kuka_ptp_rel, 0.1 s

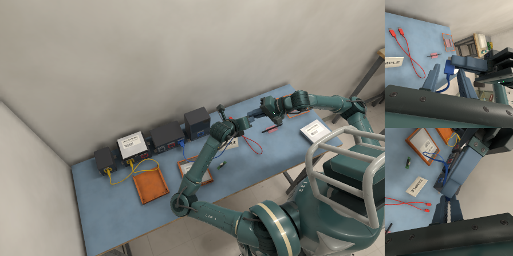R joints 84 30 -63 111 -107 69 -64, 481 27 320, 45 62 -64, 37 52 77, 8. L joints 64 42 -40 115 -90 69 44, 466 55 318, 31 -79 -53, -46 -61 64, 37. Torso joints 419. Base. Camera -18 480 1196, 52 -19 -83, -40 -92 -4

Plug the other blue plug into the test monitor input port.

R: GRIP(0.0)
L: PTP_REL {A1 0.04, A2 -0.08, A3 -0.04, A4 -0.09, A5 -0.04, A6 0.02, A7 -0.01}
